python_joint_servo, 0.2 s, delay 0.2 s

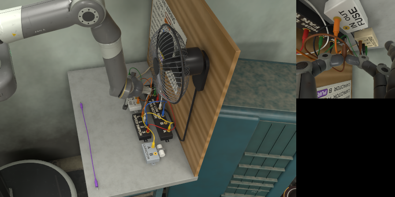R joints 14 67 5 104 100 46 87, 667 70 94, 50 55 -67, -74 67 0, 3, tips 0 -17 158, 30 94 176, 0 10 161, -30 94 176. Torso joints 958. Base. Camera 222 -960 1211, 30 61 -73, 93 -37 7
arm.servo_j([0.246, 1.167, 0.080, 1.808, 1.750, 0.811, 1.524])
arm.gripper.move(0.003)
arm.move_thumb(0.000, -0.017, 0.158)
arm.move_index(0.030, 0.094, 0.176)
arm.move_middle(0.000, 0.010, 0.161)
arm.move_ring(-0.030, 0.094, 0.176)
torso.move(0.958)
base.move(0.000, 0.000, 0.000)

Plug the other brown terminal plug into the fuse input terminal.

arm.servo_j([0.243, 1.209, 0.081, 1.779, 1.775, 0.814, 1.501])
arm.gripper.move(0.000)
arm.move_thumb(0.000, -0.007, 0.153)
arm.move_index(0.030, 0.092, 0.177)
arm.move_middle(0.000, -0.006, 0.151)
arm.move_ring(-0.030, 0.092, 0.177)
